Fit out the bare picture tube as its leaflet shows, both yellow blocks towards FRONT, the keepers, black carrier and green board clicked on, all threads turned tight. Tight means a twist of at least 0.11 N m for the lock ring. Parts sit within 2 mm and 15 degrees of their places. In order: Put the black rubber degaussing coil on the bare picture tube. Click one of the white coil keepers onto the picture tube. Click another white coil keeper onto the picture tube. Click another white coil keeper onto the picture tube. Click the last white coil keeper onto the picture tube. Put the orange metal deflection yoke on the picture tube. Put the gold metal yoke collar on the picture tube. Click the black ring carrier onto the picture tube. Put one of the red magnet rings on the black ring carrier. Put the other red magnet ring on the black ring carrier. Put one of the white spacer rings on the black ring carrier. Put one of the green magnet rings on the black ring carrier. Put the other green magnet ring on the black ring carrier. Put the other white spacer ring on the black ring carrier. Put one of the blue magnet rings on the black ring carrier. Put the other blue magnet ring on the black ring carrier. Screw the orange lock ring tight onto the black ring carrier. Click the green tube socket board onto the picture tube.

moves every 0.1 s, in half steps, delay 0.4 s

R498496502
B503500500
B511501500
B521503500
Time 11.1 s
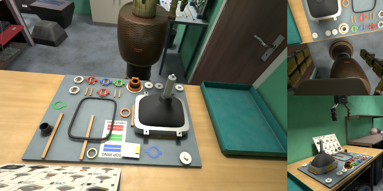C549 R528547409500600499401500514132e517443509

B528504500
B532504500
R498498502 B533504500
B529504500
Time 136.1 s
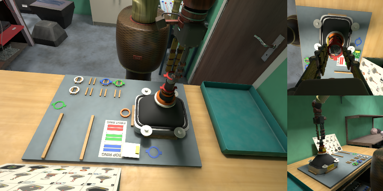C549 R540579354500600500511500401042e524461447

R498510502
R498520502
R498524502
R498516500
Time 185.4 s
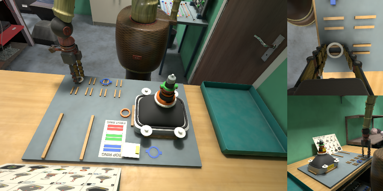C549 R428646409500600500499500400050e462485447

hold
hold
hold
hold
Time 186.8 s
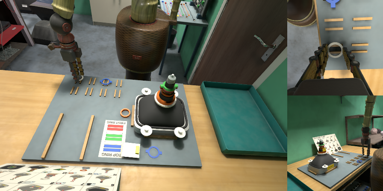C549 R430639408500600500499500400042e467478450

R578428461
R580430461
R582434461
R584436459
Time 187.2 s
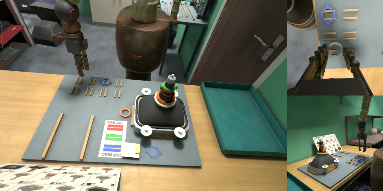C549 R444623401499600500499500400042e480468453

R584436459
R586438459
R586440459
R586440457
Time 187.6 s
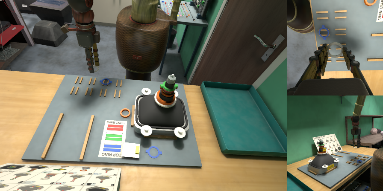C549 R461609393499600500499500400042e492461457

R586442457
R586444455
R588448457
R588448455
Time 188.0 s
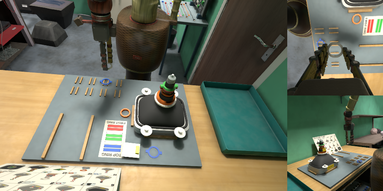C549 R479597384499600500499500400042e502456459

R590450457
R590450455
R590454455500500500500
R590458457
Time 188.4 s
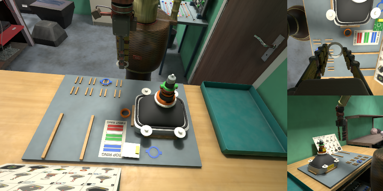C549 R498586375500600500499500400042e510454459

R590464457
R588470457
R576482462
R560498470
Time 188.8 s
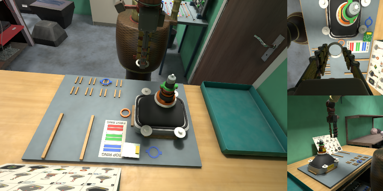C549 R517576365499600500499500400042e517455456

R539516482
R519528491
R506532498
R500524502
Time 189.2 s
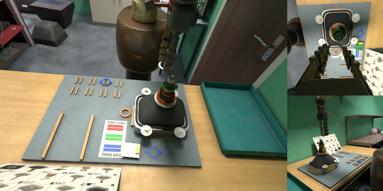C549 R535571356499600501499501400042e523458450

R498512504
R498502504
hold
hold
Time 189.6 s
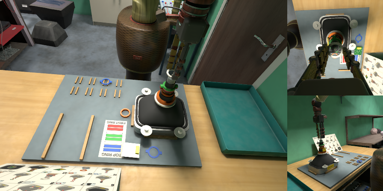C549 R539578354500600500499500400042e524461447

hold
hold
R494498502
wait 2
R498496504
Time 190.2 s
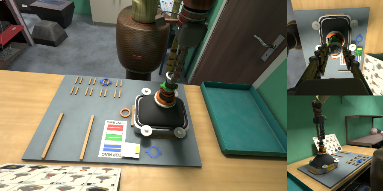C549 R540579354500600500499500400042e525461446

hold
hold
R498506502
R498518502
R498524502
